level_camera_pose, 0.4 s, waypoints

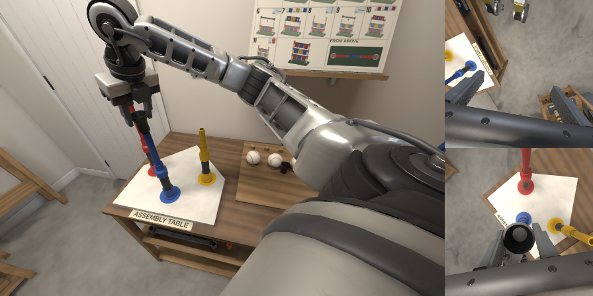R -226 195 362, -25 95 19, 61 0 80, 44. L -302 14 -22, 0 100 0, -73 0 -68, 110. Base. Head -43 40. Camera 584, 0 64 77, 100 0 0
R443549341475595519561500580044 L425503245500600500427500432110 B500500500 E500500

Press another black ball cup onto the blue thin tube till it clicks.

R444551340475595519561500580034
